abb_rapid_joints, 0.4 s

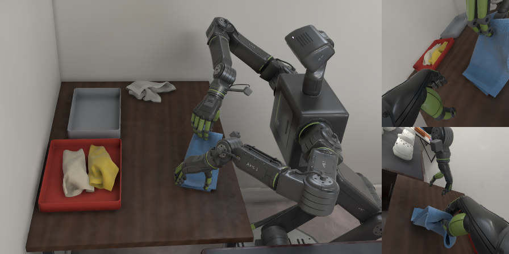R joints 120 35 -100 127 -100 46 -131, 372 23 961, 10 12 -99, 57 81 15, 0, tips 16 46 121, 21 59 125, 4 58 124, -13 53 122, -27 55 109. L joints 124 67 -118 125 86 -49 30, 431 201 903, 0 -6 -100, -85 53 -3, 64, tips 15 -7 124, 21 -86 125, 4 -86 125, -13 -87 121, -28 -89 109. Torso joints 286. Base. Camera 633 1393 1935, -12 -82 -56, -99 11 6
T_ROB_R: MoveAbsJ [119.5,35.0,-100.5,127.3,-100.5,46.3,-130.5], vmax, fine, tool0;
T_ROB_R: g_MoveTo 0.0;
T_ROB_R: Set_thumb [16.5,45.7,121.2];
T_ROB_R: Set_index [21.4,59.1,125.4];
T_ROB_R: Set_middle [4.5,57.7,124.5];
T_ROB_R: Set_ring [-12.6,53.5,122.0];
T_ROB_R: Set_little [-27.1,55.1,109.5];
T_ROB_L: MoveAbsJ [123.7,67.1,-118.4,124.9,86.3,-49.0,29.7], vmax, fine, tool0;
T_ROB_L: g_MoveTo 64.0;
T_ROB_L: Set_thumb [14.7,-7.2,124.2];
T_ROB_L: Set_index [21.3,-86.2,125.1];
T_ROB_L: Set_middle [3.7,-86.3,125.0];
T_ROB_L: Set_ring [-12.6,-86.6,121.4];
T_ROB_L: Set_little [-27.7,-88.8,109.4];
Set_torso [285.7];
Set_base [0.0,0.0,0.0];

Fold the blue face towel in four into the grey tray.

T_ROB_R: MoveAbsJ [125.2,33.4,-97.6,122.6,-93.7,53.9,-126.7], vmax, fine, tool0;
T_ROB_R: Set_thumb [19.6,69.1,108.4];
T_ROB_R: Set_index [19.7,41.0,118.1];
T_ROB_R: Set_middle [4.9,49.3,120.6];
T_ROB_R: Set_ring [-12.6,53.3,122.0];
T_ROB_R: Set_little [-27.0,55.1,109.5];
T_ROB_L: g_MoveTo 64.4;
T_ROB_L: Set_thumb [14.7,-7.0,124.2];
T_ROB_L: Set_index [21.2,-86.4,125.1];
T_ROB_L: Set_middle [3.7,-86.5,125.0];
T_ROB_L: Set_ring [-12.6,-86.8,121.4];
T_ROB_L: Set_little [-27.4,-88.3,109.5];
Set_base [-0.1,0.0,0.0];
